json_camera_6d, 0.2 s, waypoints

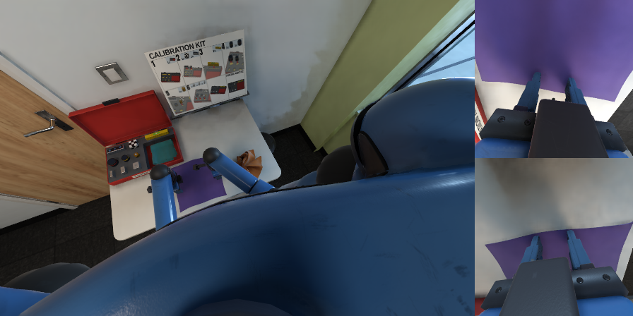R -109 84 894, 0 41 91, 36 85 -38, 45. L -310 153 864, 0 41 91, 35 85 -38, 45. Base. Head -22 66. Camera 865, 0 -41 -91
{"right": {"position": [-0.109, 0.084, 0.894], "rotation": [0.934, -0.325, 0.147, 0.357, 0.854, -0.379], "gripper": 0.045}, "left": {"position": [-0.310, 0.153, 0.864], "rotation": [0.935, -0.323, 0.146, 0.355, 0.854, -0.381], "gripper": 0.045}, "base": [0.000, 0.000, 0.000], "head": [-0.384, 1.152]}

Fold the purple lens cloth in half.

{"right": {"position": [-0.109, 0.084, 0.896], "rotation": [0.934, -0.325, 0.147, 0.357, 0.854, -0.379], "gripper": 0.042}, "left": {"position": [-0.310, 0.153, 0.865], "rotation": [0.935, -0.323, 0.146, 0.355, 0.853, -0.382], "gripper": 0.042}, "base": [0.000, 0.000, 0.000], "head": [-0.384, 1.151]}
